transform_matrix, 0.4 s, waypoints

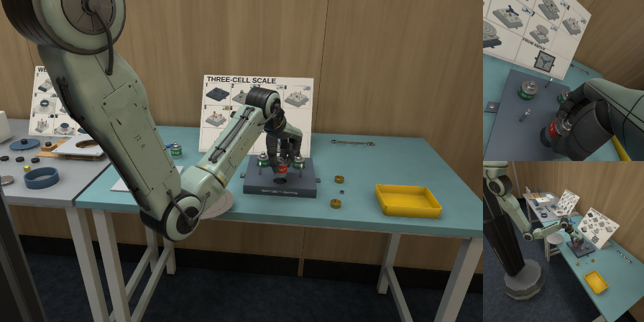R 611 208 939, 5 1 -100, 93 36 5, 31, tips 20 30 148, 31 81 150, 8 81 150, -13 50 69. Base. Camera 19 -536 1405, 47 77 -44, 86 -52 0
matrix: -0.363 0.930 0.049 0.611 0.932 0.363 0.013 0.208 -0.006 0.050 -0.999 0.939; gripper: 0.031; thumb: 0.020 0.030 0.148; index: 0.031 0.081 0.150; middle: 0.008 0.081 0.150; ring: -0.013 0.050 0.069
base: 0.000 0.000 0.000

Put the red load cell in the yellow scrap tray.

matrix: -0.363 0.930 0.049 0.625 0.932 0.363 0.013 0.187 -0.006 0.051 -0.999 0.942; gripper: 0.016; thumb: 0.022 0.051 0.143; index: 0.029 0.071 0.147; middle: 0.008 0.070 0.146; ring: -0.013 0.052 0.068
